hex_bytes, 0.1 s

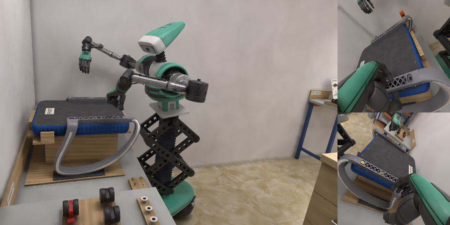R -542 319 1829, 1 100 0, 20 0 -98, 56, tips 15 12 124, 21 82 125, 4 82 125, -13 83 121, -28 84 110. L -225 413 1294, -2 100 0, 60 1 -80, 13, tips 17 -27 106, 17 -67 108, 7 -43 74, -10 -40 66, -21 -39 60. Base. Camera 739, 3 30 95, 99 -10 0

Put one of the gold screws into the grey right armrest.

8008008008008008006A580080080080080080080080080080080080080080080082F9238147FA80581ADCA800800800800800800800800800800800800800800800800800800
